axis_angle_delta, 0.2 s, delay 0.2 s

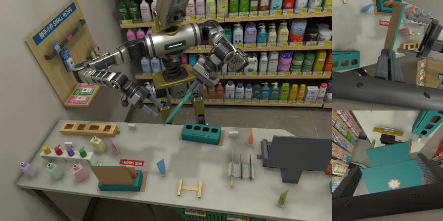R 487 -188 292, 50 60 -62, -87 31 -39, 106. L 514 -40 366, 1 -70 -71, -54 -60 59, 2. Base. Camera 1286 -220 1027, -73 6 -68, 22 96 -15

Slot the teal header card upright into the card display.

right position: -2.5 -9.2 -3.9; rotation: -0.69 -0.40 0.60 32.5; gripper: 9.8
left position: -2.7 2.0 -3.9; rotation: 0.32 -0.77 -0.56 27.3; gripper: 0.4
base: 0.0 0.0 0.0
